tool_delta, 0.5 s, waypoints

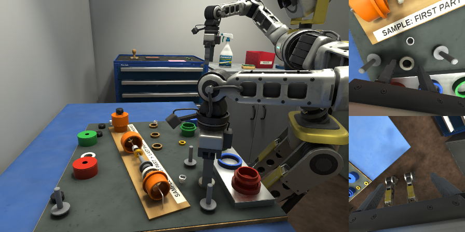R 170 126 1098, 0 100 0, 31 0 95, 110. L 86 307 441, 0 100 0, 18 0 98, 51. Base. Camera 1170, 1 35 94, 100 -3 0

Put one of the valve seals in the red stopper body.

R500500499 L500499514499500500497 B500500500
